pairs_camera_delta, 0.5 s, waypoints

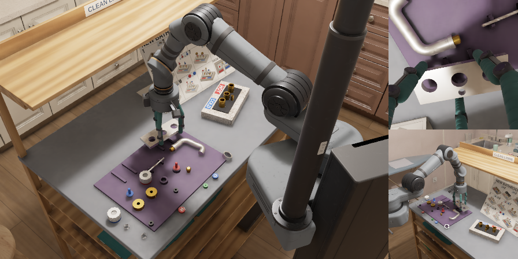R -101 11 1445, 0 72 69, -32 66 -68, 86. Base. Camera 1072, 0 -72 -70

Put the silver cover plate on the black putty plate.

position x=+61 y=-75 z=+9 rotation rx=+0.0 ry=+33.9 rz=+32.8 grip=-12 | base forward=-1 left=+0 turn_left=+0.0
